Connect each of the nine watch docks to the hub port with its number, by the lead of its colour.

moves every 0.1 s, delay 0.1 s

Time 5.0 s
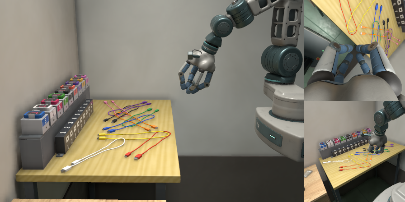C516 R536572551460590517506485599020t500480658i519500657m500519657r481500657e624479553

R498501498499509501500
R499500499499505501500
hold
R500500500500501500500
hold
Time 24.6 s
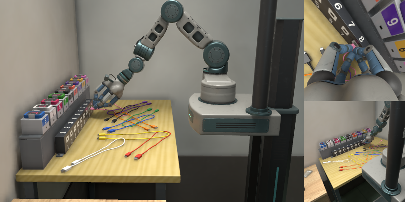C516 R436605607428569492486497599010t500480658i507500656m500510657r492500657e523500610

R491499500
R490499500
R490499500
hold
hold
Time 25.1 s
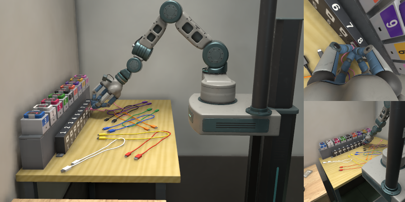C516 R434605607428569492486497599010t500480658i507500656m500510657r492500657e522501610

R499500500
hold
Ri470500477m500467475r531500476
Rt500519489i479500484m500476482r522500483
R500500500t500508496i498500496m500496494r503500495
R501500500499500501500t500499499i512500501m500510499r488500500
R503501501498500502500t500498500i514500502m500511501r487500502
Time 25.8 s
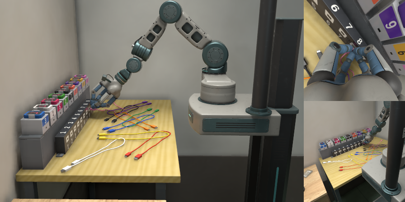C516 R434604607427568491486498599013t500480658i510500655m500513656r490500655e522501610

R505502501497499503500
R507503501496498504500t500498500r491500502
R507503501495497505500r496500501
R507502502494497505500r499500500
hold
